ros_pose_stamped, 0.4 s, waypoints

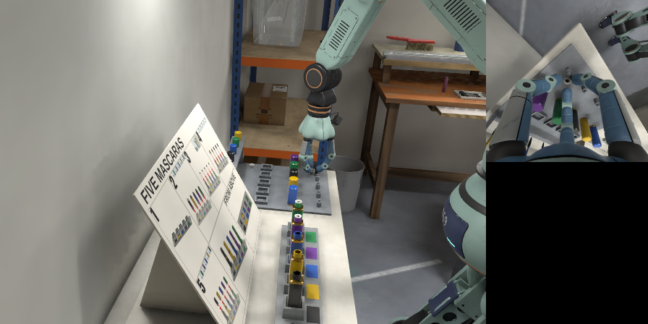R 374 -228 26, 0 -1 -100, -36 93 0, 18, tips 0 -17 147, 15 9 147, -15 9 147. Base. Camera 430 977 559, 10 -91 -41, -99 -13 4
pose: {position: {x: 0.3745, y: -0.2281, z: 0.0260}, orientation: {x: 0.181, y: -0.984, z: 0.003, w: 0.002}}
gripper: {position: 0.0185}
thumb: {thumb_x: 0.0000, thumb_y: -0.0173, thumb_z: 0.1465}
index: {index_x: 0.0147, index_y: 0.0087, index_z: 0.1465}
middle: {middle_x: -0.0150, middle_y: 0.0087, middle_z: 0.1467}
base: {forward: 0.0000, left: 0.0000, turn_left: 0.000}

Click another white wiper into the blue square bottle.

pose: {position: {x: 0.3745, y: -0.2282, z: 0.0139}, orientation: {x: 0.180, y: -0.984, z: 0.003, w: 0.001}}
gripper: {position: 0.0130}
thumb: {thumb_x: 0.0000, thumb_y: -0.0153, thumb_z: 0.1455}
index: {index_x: 0.0122, index_y: 0.0072, index_z: 0.1455}
middle: {middle_x: -0.0125, middle_y: 0.0072, middle_z: 0.1457}
base: {forward: -0.0003, left: 0.0003, turn_left: 0.000}
